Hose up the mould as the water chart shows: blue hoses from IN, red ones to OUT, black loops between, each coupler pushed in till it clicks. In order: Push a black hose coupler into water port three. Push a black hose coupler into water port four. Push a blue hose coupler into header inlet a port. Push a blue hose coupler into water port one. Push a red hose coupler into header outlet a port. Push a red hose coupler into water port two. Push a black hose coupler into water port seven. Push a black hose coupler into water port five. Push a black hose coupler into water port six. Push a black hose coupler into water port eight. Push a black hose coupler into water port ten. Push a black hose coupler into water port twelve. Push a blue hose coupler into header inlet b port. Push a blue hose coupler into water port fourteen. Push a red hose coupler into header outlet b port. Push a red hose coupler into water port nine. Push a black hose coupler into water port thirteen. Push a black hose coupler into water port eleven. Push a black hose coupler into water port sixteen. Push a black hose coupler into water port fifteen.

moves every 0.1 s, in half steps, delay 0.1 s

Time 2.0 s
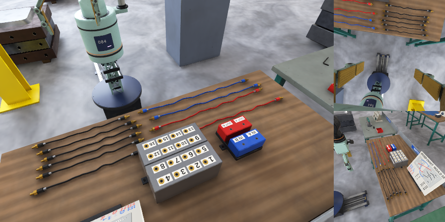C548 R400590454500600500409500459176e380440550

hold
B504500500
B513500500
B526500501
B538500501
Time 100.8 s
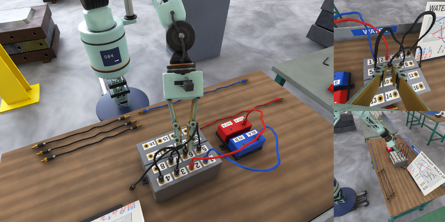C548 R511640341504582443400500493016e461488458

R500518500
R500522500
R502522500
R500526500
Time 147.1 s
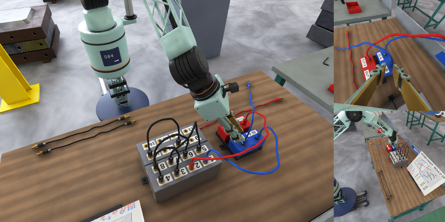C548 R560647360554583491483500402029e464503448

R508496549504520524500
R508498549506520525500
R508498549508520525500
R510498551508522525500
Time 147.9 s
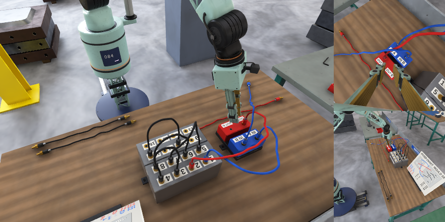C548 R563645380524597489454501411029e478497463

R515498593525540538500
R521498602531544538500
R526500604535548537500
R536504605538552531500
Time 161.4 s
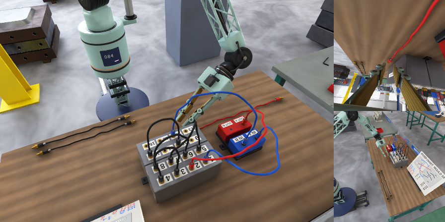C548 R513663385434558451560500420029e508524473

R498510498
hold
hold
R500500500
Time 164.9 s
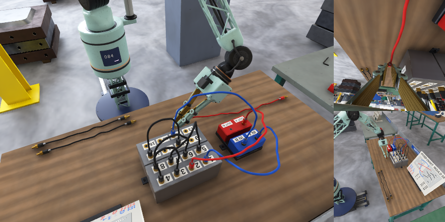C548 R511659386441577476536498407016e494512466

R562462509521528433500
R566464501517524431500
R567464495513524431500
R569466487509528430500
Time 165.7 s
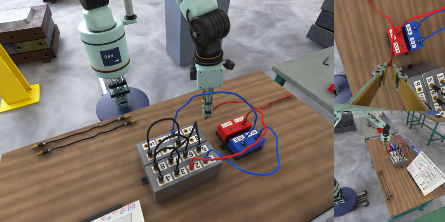C548 R540646384519598497492498400016e467489461

R552484474491528457500
R546490473493522465500
R542498471492518473500
R536510475495512484500
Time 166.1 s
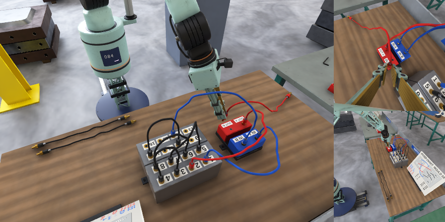C548 R551643378542590486472498404016e464488460

R528518478497508490500
R517518485
R509514493
R504506498
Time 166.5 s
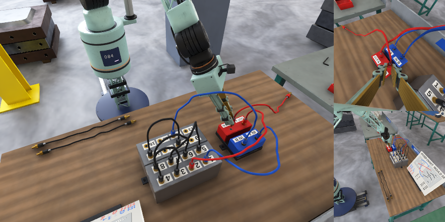C548 R556646375546587483467499405016e466492458

R502504500
hold
hold
R500508500500500498500
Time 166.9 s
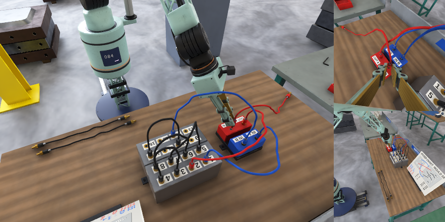C548 R556647374547587482467498406016e466492458

R498514500
R500516500
R500514500500500498500
R500514500
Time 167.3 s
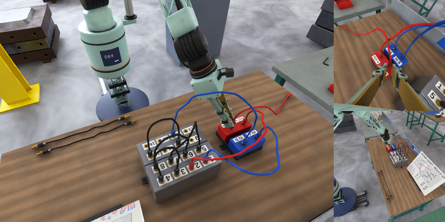C548 R556649375548586482467499406016e467493457

R500514500
R500514500
R500518500
R500522500
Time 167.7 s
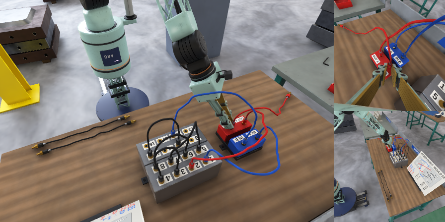C548 R556652375548586482467499406016e467495456

R500520500
R500526500
R500528500
R500528500
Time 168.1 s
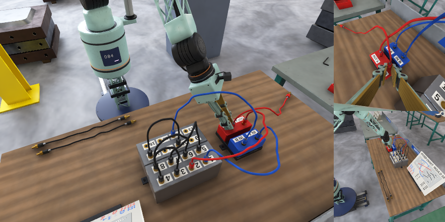C548 R556653375549585482467499406016e467496455

R500522500
R498512500
R498502500
R498500500
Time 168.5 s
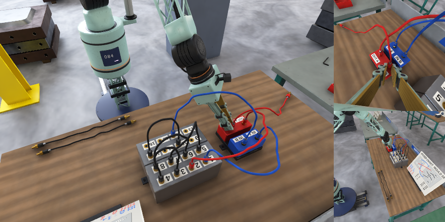C548 R556654374549585482467499406016e467496455

R500500500
hold
hold
R498498500
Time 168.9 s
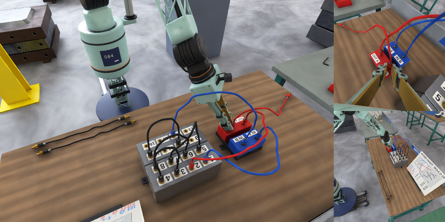C548 R556654375548586482467499406016e468496455

R498494500
R498488500
R498480500500500502500
R498476500
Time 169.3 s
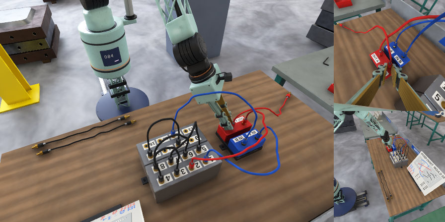C548 R556653375548586482467499406016e467495456

R498476500500500502500
R502486500
R502492502
hold
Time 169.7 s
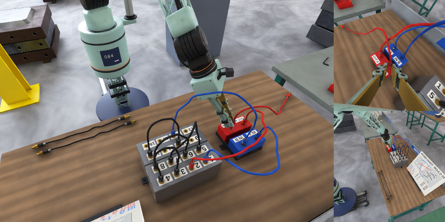C548 R556649374547586482467498406016e466493457

hold
R500500500
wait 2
R500508500500500498500
R498514500500498496500
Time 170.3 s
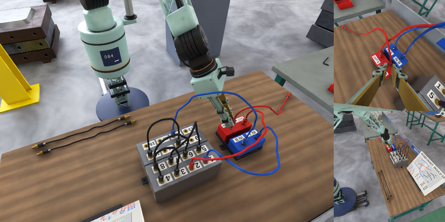C548 R556648375547586482467498406016e467493457

R498518498
R500514498500500496500
R500512498
R500510500
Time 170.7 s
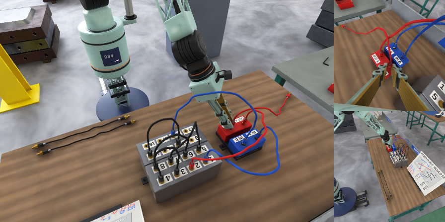C548 R556652374549585483468499405016e466495456

hold
hold
hold
R500506500
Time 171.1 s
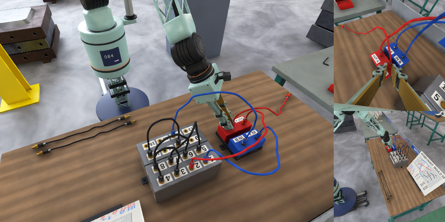C548 R556652375550585483468499405016e467495455

R500510500
R500514500
R500514500
R500510500
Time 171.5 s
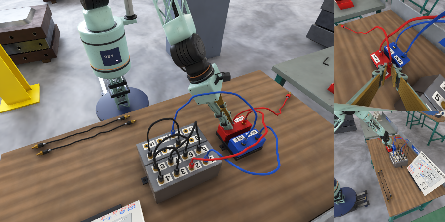C548 R556654375550585483468499405016e467496455

hold
hold
R500504500
R500500500500500500510
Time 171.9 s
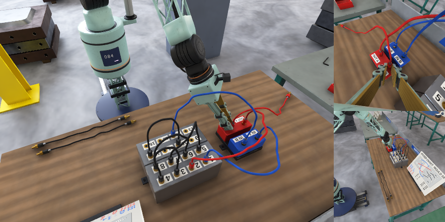C548 R556654375550585483468499405016e467496455

hold
hold
R500500500
R500496500
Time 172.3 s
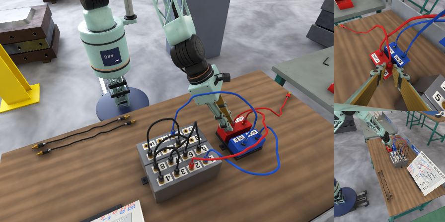C548 R556654374550585483468500405026e467496455

R506480498
R512464495
R521456494
R525458492502500502500
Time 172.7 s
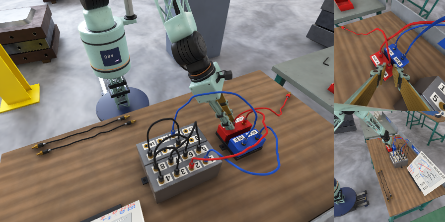C548 R558648374550585482468499405026e466493457

R519474493
hold
hold
R500500500500500498473
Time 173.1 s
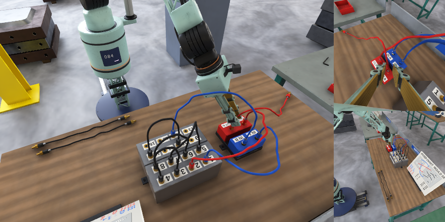C548 R561644373549586483468500405026e467493458

R500500500
hold
hold
hold
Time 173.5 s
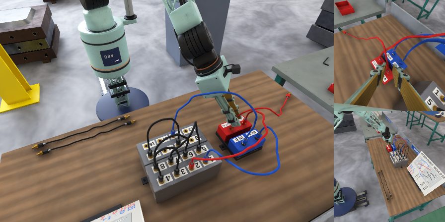C548 R561644373550585483468500405024e467493458

hold
hold
hold
hold
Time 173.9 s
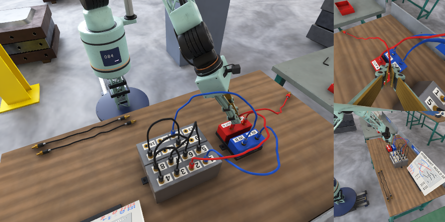C548 R561644373549585483468500405004e467493458

R500508500
R500514500
R500522500
R502530502
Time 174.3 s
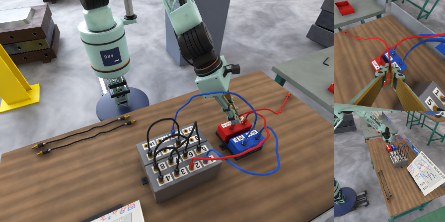C548 R561644373550585483468500405004e467493457

R502536502
R502540502
hold
hold
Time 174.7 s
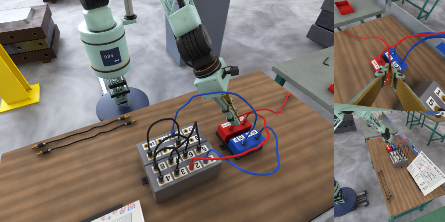C548 R560646373550585483468500405004e467494457

R504520500
R504510500
R504508500
hold
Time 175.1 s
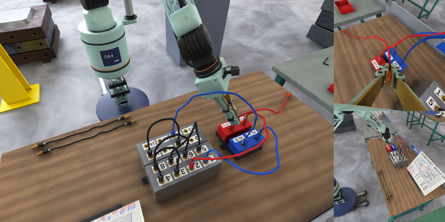C548 R561646373549585483468500405004e467494457

hold
R502504500500500500520
R500502500
R492500503
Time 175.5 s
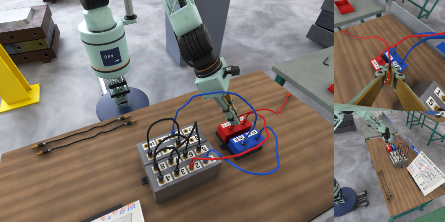C548 R561645373549585483468500405006e467494457

R481498509
R467494514
R460492521502502504504
R466496526503506508500
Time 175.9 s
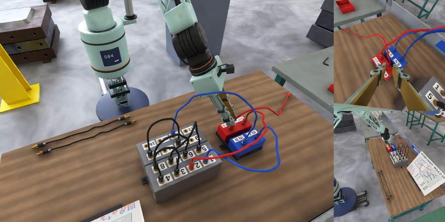C548 R554645376549586483467500406030e464490459

R480496529503510510500
R492504529505512514500
R502504528507514517500
R508504529507516517500
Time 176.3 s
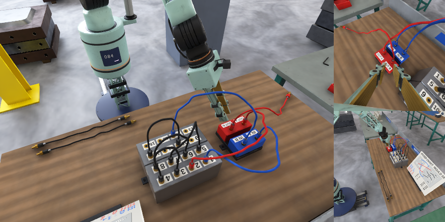C548 R552645382540590482459500409030e466486464

R508504531507516517500
R507502535509518519500
R509504537511520519500
R511506545512522521500
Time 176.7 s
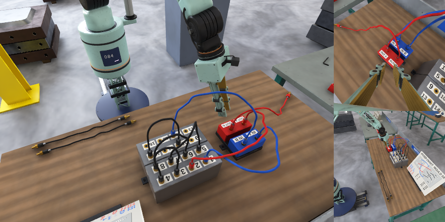C548 R553645389528595484447501415030e472486469

R512508551516526525500
R515510563522534530500
R519510574528540532500
R526510580532544532500
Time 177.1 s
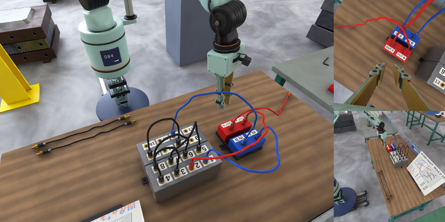C548 R556647402506600495428501430030e483492472

R532508579534548531500
R545508572534554523500
R556506560535558517500
R567500549533562510500
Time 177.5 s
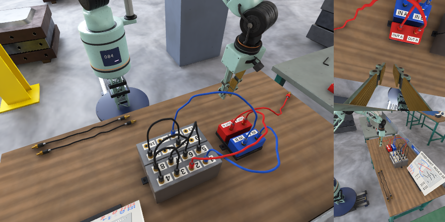C548 R565648417492598518407499464030e495508470

R575502540532564506500
R586504534532564500500
R598510527532562496500
R609516522537562491500
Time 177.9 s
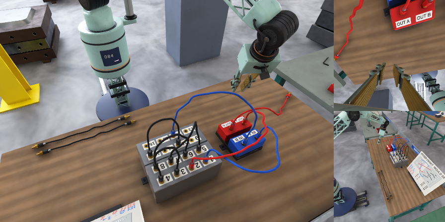C548 R583648425501592539400498509030e501525464

R619522519539562485500
R625526515540560481500
R631526516538560475500
R631526514534560470500
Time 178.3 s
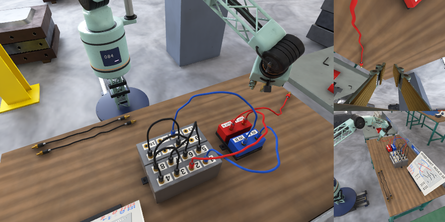C548 R606652428524581554411497545030e504540458

R624524511530560468500
R610526504524552472500
R592530497516542475500
R569532491509528481500
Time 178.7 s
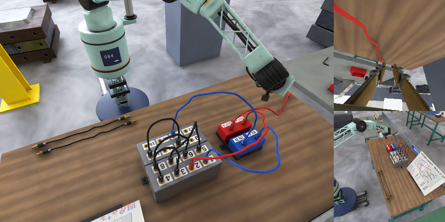C548 R633659430558562552435498576030e506552457

R545528489505516486500
R527522488501510492500
R517514493
R508506497
